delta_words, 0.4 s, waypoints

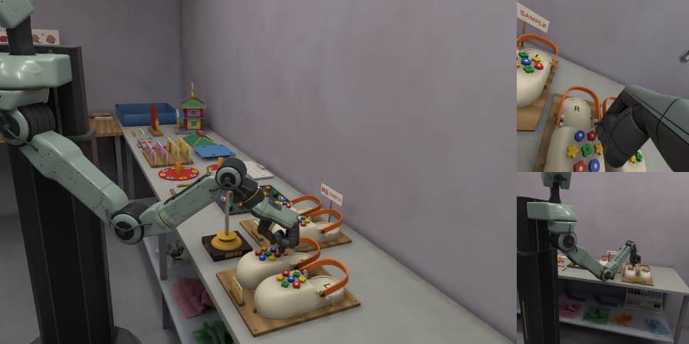R 87 559 970, 9 100 -1, 99 -9 -9, 0, tips 27 53 96, 24 55 148, 8 52 90, -14 49 80. Base. Camera 667, 1 33 95, 100 -4 0

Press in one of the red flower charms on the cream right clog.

R down 6 tipaway 0t500500500i500502501m500500500r500500500 B500500500
